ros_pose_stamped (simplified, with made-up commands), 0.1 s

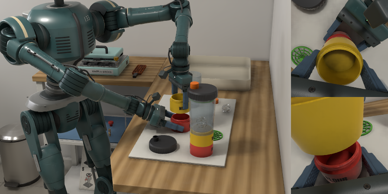R 477 219 31, 67 64 -38, 69 -72 0, 77. L 478 218 125, -2 1 -100, -94 34 2, 79. Base. Camera 1564 -962 799, -68 63 -38, 68 73 -3
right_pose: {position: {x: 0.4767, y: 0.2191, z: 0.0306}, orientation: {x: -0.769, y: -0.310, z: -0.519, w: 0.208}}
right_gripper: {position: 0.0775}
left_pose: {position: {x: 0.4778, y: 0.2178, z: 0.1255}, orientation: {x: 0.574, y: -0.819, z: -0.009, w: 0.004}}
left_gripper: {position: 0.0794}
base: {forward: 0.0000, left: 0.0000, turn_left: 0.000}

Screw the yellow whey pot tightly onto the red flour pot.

right_pose: {position: {x: 0.4767, y: 0.2190, z: 0.0306}, orientation: {x: -0.769, y: -0.310, z: -0.519, w: 0.208}}
right_gripper: {position: 0.0730}
left_pose: {position: {x: 0.4782, y: 0.2192, z: 0.1090}, orientation: {x: 0.573, y: -0.819, z: -0.009, w: 0.004}}
left_gripper: {position: 0.0696}
base: {forward: 0.0001, left: -0.0001, turn_left: 0.000}
